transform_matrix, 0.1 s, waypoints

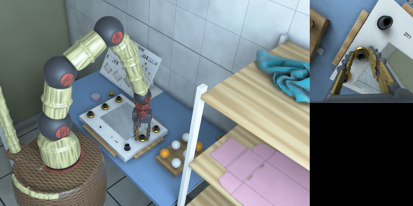R 417 -198 55, 1 -1 -100, -22 97 -1, 42. Base. Camera -646 -665 1307, 70 27 -66, 40 -92 5
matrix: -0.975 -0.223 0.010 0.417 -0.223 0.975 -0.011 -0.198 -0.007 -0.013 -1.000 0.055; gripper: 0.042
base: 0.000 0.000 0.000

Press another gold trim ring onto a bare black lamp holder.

matrix: -0.976 -0.220 0.006 0.417 -0.220 0.976 0.005 -0.198 -0.007 0.003 -1.000 0.055; gripper: 0.054
